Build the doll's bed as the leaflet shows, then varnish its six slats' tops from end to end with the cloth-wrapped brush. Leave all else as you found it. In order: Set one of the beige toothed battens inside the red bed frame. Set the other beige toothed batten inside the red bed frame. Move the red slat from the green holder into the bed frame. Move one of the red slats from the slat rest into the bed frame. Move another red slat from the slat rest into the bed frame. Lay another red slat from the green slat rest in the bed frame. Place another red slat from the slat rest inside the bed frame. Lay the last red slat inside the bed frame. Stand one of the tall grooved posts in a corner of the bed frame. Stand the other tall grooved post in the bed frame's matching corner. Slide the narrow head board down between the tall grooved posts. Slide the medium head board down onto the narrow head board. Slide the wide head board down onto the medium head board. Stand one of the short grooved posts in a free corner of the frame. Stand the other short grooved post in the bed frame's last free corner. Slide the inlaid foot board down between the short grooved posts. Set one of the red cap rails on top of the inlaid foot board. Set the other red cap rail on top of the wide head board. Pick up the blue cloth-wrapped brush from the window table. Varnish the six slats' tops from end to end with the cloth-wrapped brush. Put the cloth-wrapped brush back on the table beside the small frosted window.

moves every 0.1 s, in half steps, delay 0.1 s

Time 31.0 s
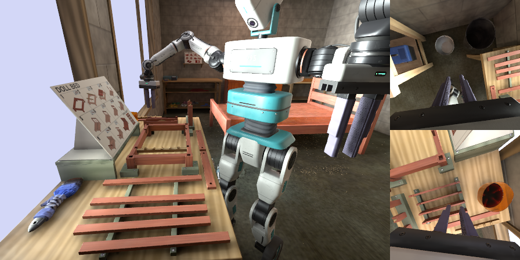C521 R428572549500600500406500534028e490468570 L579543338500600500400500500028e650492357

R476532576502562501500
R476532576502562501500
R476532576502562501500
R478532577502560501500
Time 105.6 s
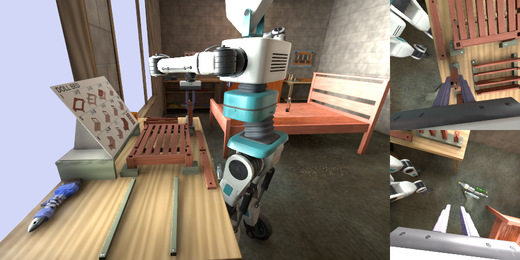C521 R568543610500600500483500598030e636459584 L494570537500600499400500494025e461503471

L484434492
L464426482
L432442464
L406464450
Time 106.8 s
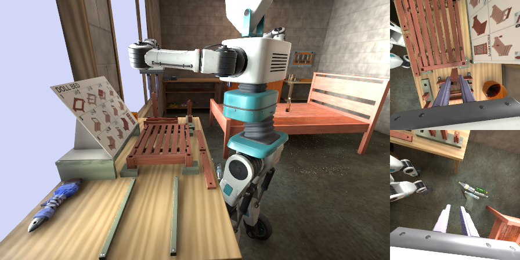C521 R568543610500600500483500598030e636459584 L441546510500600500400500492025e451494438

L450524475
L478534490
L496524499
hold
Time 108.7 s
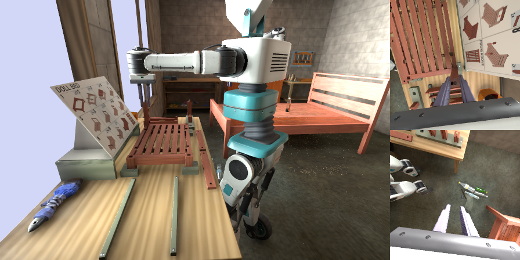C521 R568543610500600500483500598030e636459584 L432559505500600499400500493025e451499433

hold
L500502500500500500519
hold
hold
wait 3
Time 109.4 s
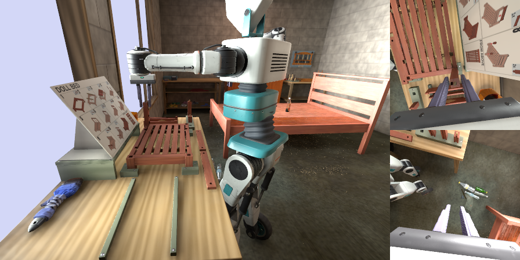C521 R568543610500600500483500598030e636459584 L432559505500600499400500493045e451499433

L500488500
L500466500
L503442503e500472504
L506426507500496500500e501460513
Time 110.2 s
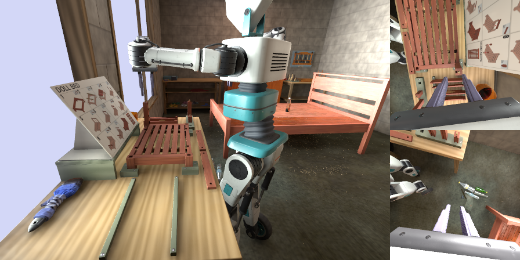C521 R568543610500600500483500598030e636459584 L437543510500600500402500480044e451492438

L580514588500440500500
L580516588500440500500
L580516590500438500500
L581516590502438501500
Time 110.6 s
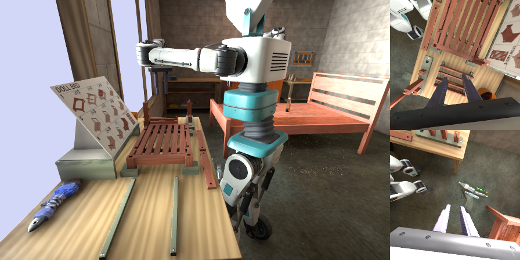C521 R568543610500600500483500598030e636459584 L452545526500600499417500445044e454492455

L582516589502438501500
L582516589502438501500
L580516588502438501500
L578516587502440501500
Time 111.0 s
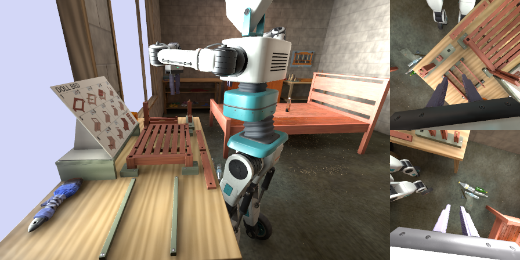C521 R568543610500600500483500598030e636459584 L469548546500600500451499413044e463492475

L572514581502444501500
L564514569500452500500
L547516552500464500500
L529522532502478501500
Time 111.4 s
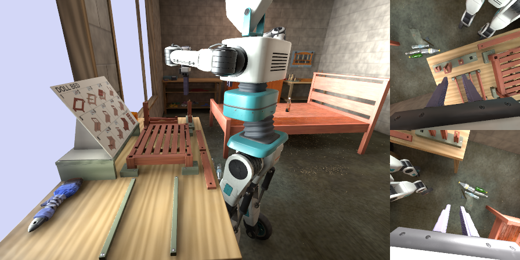C521 R568543610500600500483500598030e636459584 L488552566500600499496499400044e478492492

L515520518502488501500
hold
hold
L498500499
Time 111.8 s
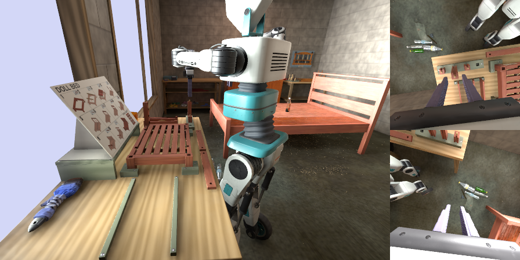C521 R568543610500600500483500598030e636459584 L492556571499600499508499400044e483494497

hold
hold
hold
hold
L500520500503500499500
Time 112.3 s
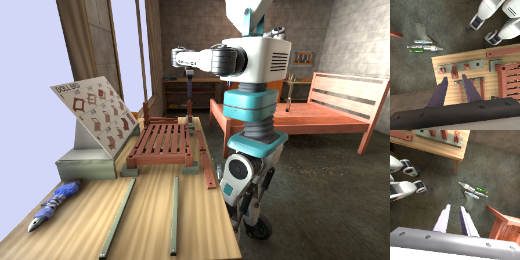C521 R568543610500600500483500598030e636459584 L492556570499600499507499400044e483494497

L500540500
L500554500501500498500
L499556502
L500548500
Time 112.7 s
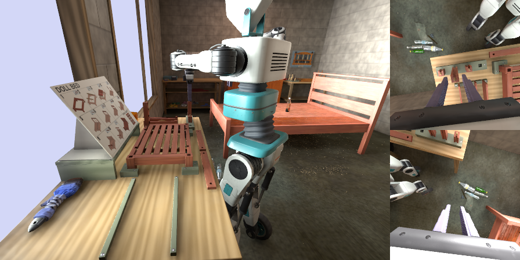C521 R568543610500600500483500598030e636459584 L492565571501600500507500400044e482498496

L500534500
L498518499
hold
hold
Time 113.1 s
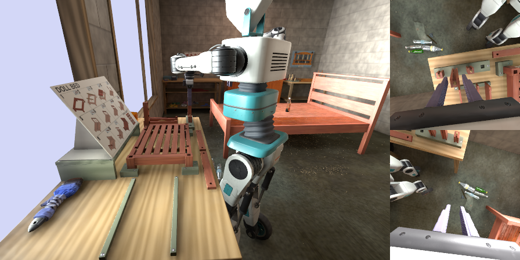C521 R568543610500600500483500598030e636459584 L492571571500600500507500400044e482502496

L500500500
L500500500500500500460
L500500500500500500460
L500500500500500500460
L500500500500500500463
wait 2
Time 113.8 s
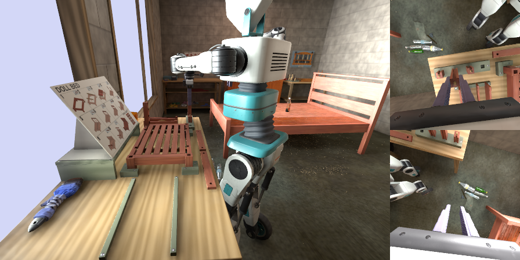C521 R568543610500600500483500598030e636459584 L492571571500600500507500400025e482502496

L500496500
L500478500
L500454500500502500500
L500434494500510500500
L500424487500518500500
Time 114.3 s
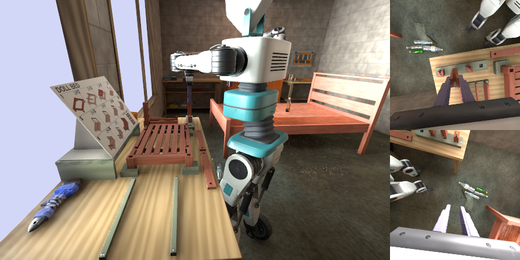C521 R568543610500600500483500598030e636459584 L492564570500600501506501400025e482500496

L500434477500532500500
L499450470500544500500
L498466465500550500500
L498476465498550499500
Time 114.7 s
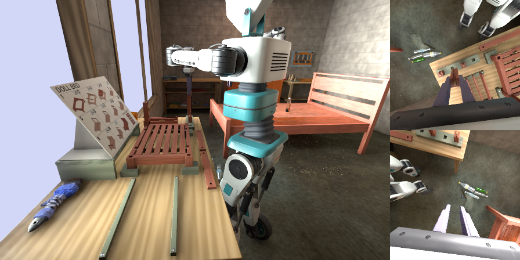C521 R568543610500600500483500598030e636459584 L492551565500600501479501402025e477493492

L498484465498550499500
L498488465500550500500
L500494466500552500500
L500496466498552499500
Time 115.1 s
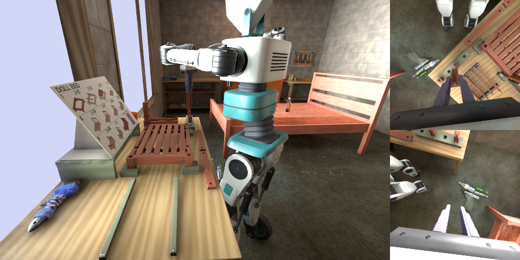C521 R568543610500600500483500598030e636459584 L491548557500600501443501418025e471491486

L499498463498554499500
L498498461500558500500
L498498459500560500500
L498496459500560500500
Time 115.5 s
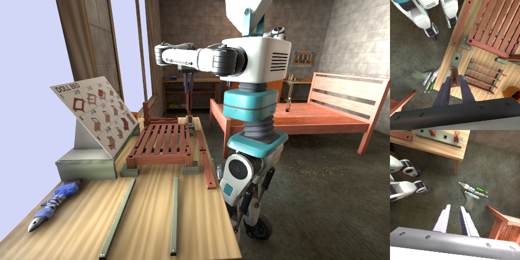C521 R568543610500600500483500598030e636459584 L491547549500600501414501449025e466491480

L498496459500560500500
L498498459497560501500
L499498457497560501500
L498498459500560500500
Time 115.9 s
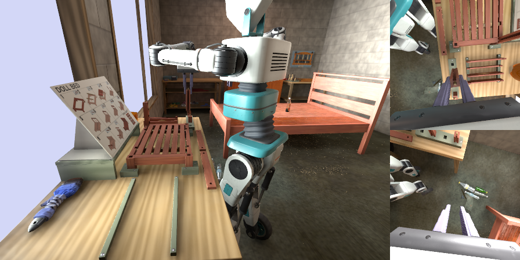C521 R568543610500600500483500598030e636459584 L490547541500600501401500487025e462492473

L498498459500560500500
L498498459498562499500
L498496459498562499500
L498496459500560500500
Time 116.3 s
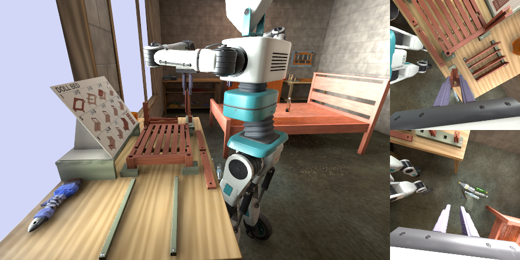C521 R568543610500600500483500598030e636459584 L490546532500600501405500533025e458493465

L498498459500560500500
L498498459498560499500
L498498459498562499500e491478462
L498498459500562500500e491476460
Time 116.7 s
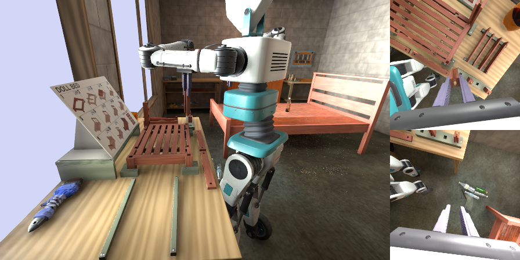C521 R568543610500600500483500598030e636459584 L490546523500600501430499571025e455494458

L498498459500560500500
L500502460500558500500
L498512465498550499500
L500520472498542499500
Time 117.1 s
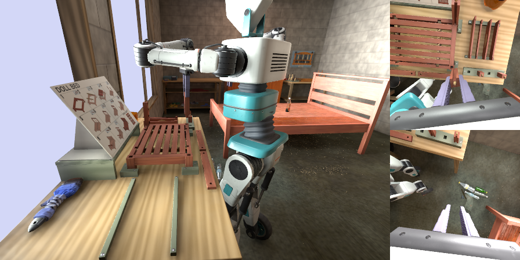C521 R568543610500600500483500598030e636459584 L490546513500600501474499596025e453492449

L500530483500528500500
L499532491499514502500
L500520496
L500506500500502500500
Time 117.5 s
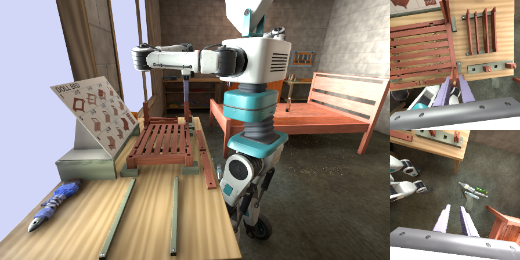C521 R568543610500600500483500598030e636459584 L489552509500600500491500600025e452496445

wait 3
L500500500
hold
hold
L498508499
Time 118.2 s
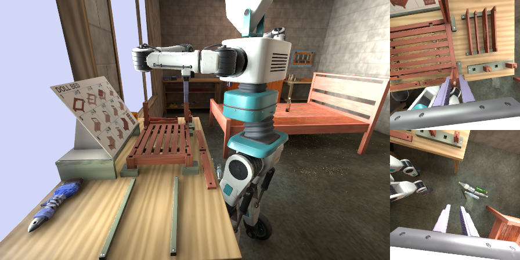C521 R568543610500600500483500598030e636459584 L489552509500600500492500600025e452496445

L497518501
L497522501
L498520499
L500522500
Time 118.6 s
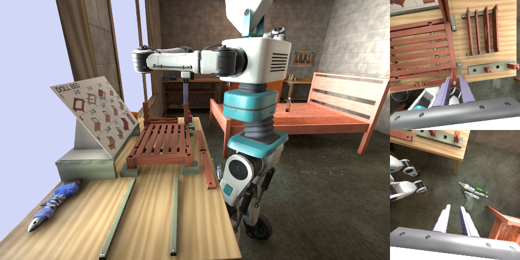C521 R568543610500600500483500598030e636459584 L489555509500600500492500600025e452498445

L500520500
hold
hold
L500502500500500500517
hold
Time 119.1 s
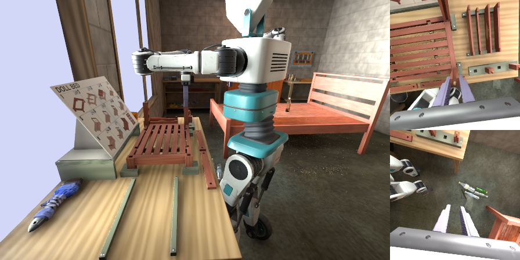C521 R568543610500600500483500598030e636459584 L489559509500600500492500600025e452500445

hold
hold
hold
hold
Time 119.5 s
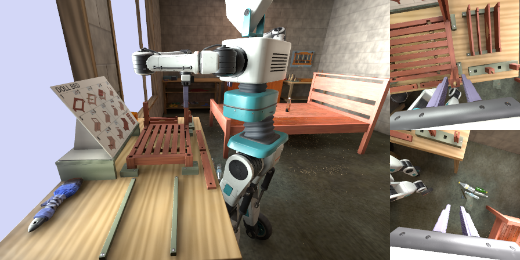C521 R568543610500600500483500598030e636459584 L489559510500600500492500600042e452500445

L500496500
L500478500
L497456501
L490440509
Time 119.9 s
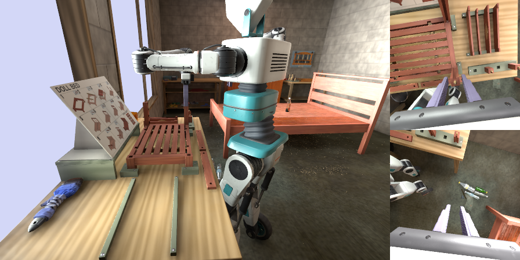C521 R568543610500600500483500598030e636459584 L489557509500600500492500600042e452499445

L475440521
L450474541
L431520559e505506527
L425556564e505518527
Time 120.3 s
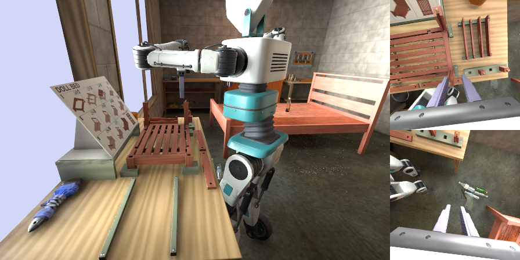C521 R568543610500600500483500598030e636459584 L481548516500600500492500600042e452494447

L428574561
L431582558
L434586556
L435588555
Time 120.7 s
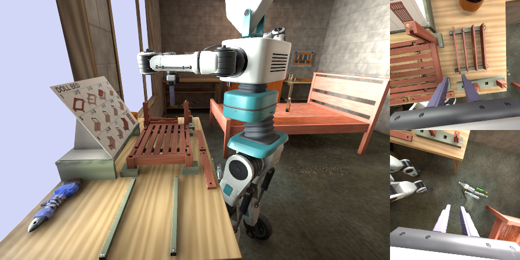C521 R568543610500600500483500598030e636459584 L467561528501600500492500600042e454500454

L437586553
L444578547
L454568538
L469554525
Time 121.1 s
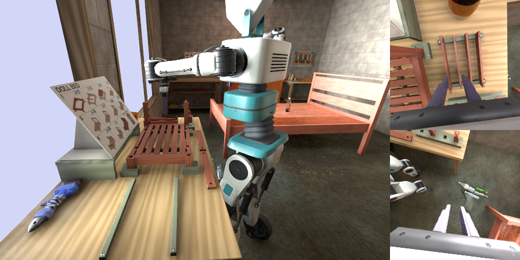C521 R568543610500600500483500598030e636459584 L453580540501600499492501600042e458508464

L484540513
L493524506
hold
hold
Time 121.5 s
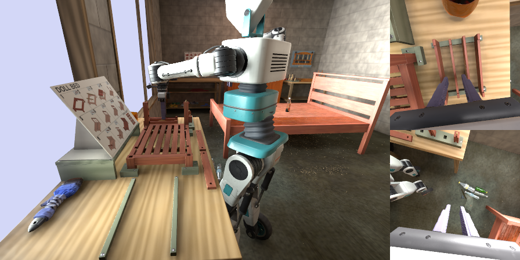C521 R568543610500600500483500598030e636459584 L450588543500600500492500600042e460512469

hold
hold
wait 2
L500516500500500500484
L498534499
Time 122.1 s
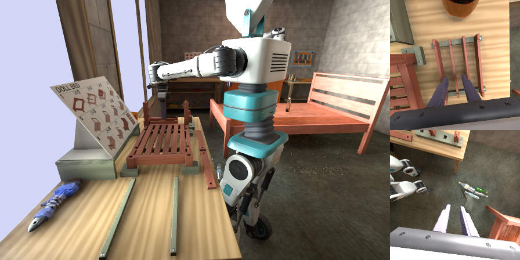C521 R568543610500600500483500598030e636459584 L450588543500600500492499600042e460512469

L498544499
L497544501
L499538502
L500528500
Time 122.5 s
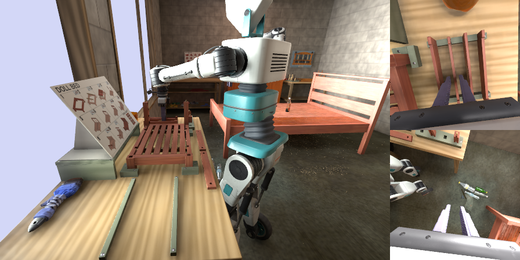C521 R568543610500600500483500598030e636459584 L449596543500600500492500600026e462516470

L500514500
hold
L500500500
hold
L500500500500500500474
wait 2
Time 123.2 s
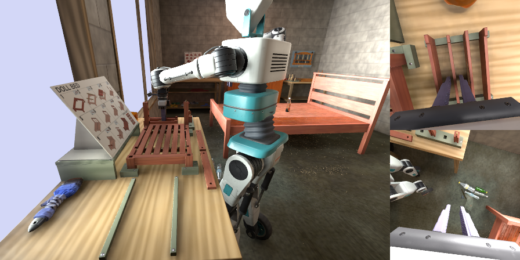C521 R568543610500600500483500598030e636459584 L449600543500600500492500600026e462517470

hold
hold
hold
L500496500
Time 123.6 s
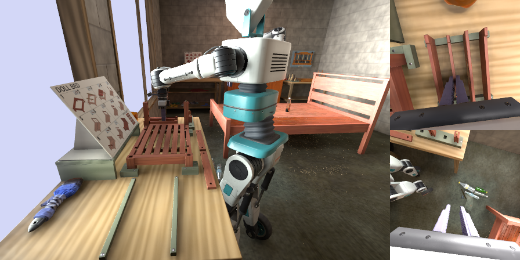C521 R568543610500600500483500598030e636459584 L449600543500600500492500600007e462517470

L500476500
L500452500
L501432496
L503420493
